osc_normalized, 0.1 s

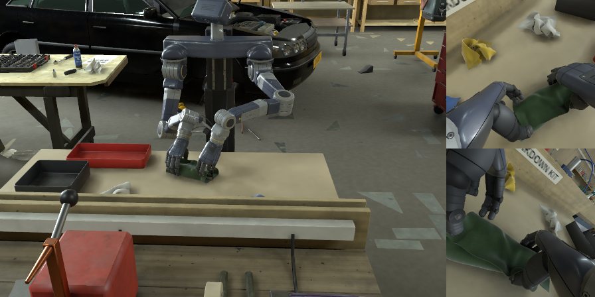R 483 -138 838, 0 0 -100, 92 -40 0, 49, tips 15 14 124, 21 79 125, 4 77 125, -13 72 122, -28 74 109. L 530 -27 882, -48 -14 -87, -83 41 39, 58, tips 15 -10 125, 24 -83 126, 4 -83 125, -10 -40 66, -21 -39 60. Base. Camera 2180 154 1744, -90 -6 -43, -6 100 -1

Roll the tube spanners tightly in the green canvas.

[0.000, 0.000, 0.000, 0.000, 0.000, 0.000, 0.03, 0.000, 0.000, 0.000, 0.000, 0.000, 0.000, 0.000, 0.000, 0.000, 0.000, 0.000, 0.000, 0.000, 0.000, 0.000, 0.000, 0.002, 0.001, -0.004, 0.002, 0.000, -0.20, 0.000, 0.000, 0.000, 0.000, 0.000, 0.000, 0.000, 0.000, 0.000, 0.000, 0.000, 0.000, 0.000, 0.000, 0.000, 0.000, 0.000, 0.000]
